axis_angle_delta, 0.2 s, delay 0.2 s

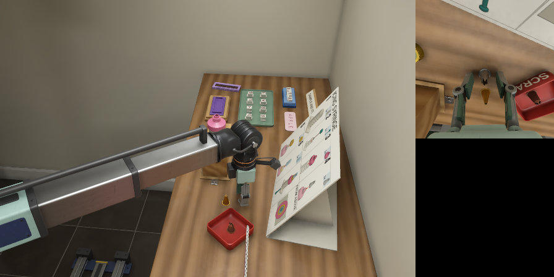R 533 -701 24, 0 0 -100, -97 -24 0, 44. Camera -303 -692 895, 78 9 -62, 10 -100 -2

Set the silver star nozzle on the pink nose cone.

position: 0.0 0.0 -0.5; rotation: -0.81 -0.58 -0.09 0.1; gripper: 1.3
